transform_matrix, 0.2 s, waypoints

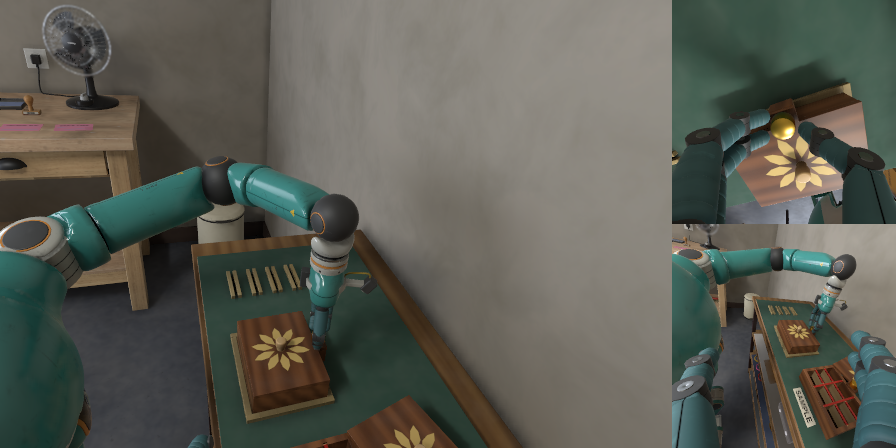R 243 -206 1121, 36 88 -29, 92 -28 28, 126, tips 0 -75 146, 12 74 147, -12 74 147. L 523 83 939, -1 1 -100, -38 -92 -1, 28, tips 0 23 145, 12 -22 147, -12 -22 146. Base. Camera 311 -433 1481, 34 80 -50, 94 -33 11
right matrix: -0.169 0.916 0.364 0.243 0.370 -0.283 0.885 -0.206 0.914 0.284 -0.291 1.121; gripper: 0.126; thumb: 0.000 -0.075 0.146; index: 0.012 0.074 0.147; middle: -0.012 0.074 0.147
left matrix: 0.924 -0.382 -0.008 0.523 -0.382 -0.924 0.010 0.083 -0.012 -0.006 -1.000 0.939; gripper: 0.028; thumb: 0.000 0.023 0.145; index: 0.012 -0.022 0.147; middle: -0.012 -0.022 0.146
base: 0.000 0.000 0.000

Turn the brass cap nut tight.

right matrix: -0.169 0.916 0.364 0.243 0.370 -0.283 0.885 -0.207 0.914 0.284 -0.291 1.121
left matrix: 0.997 0.078 -0.002 0.524 0.078 -0.997 0.007 0.082 -0.002 -0.007 -1.000 0.940; middle: -0.012 -0.021 0.146
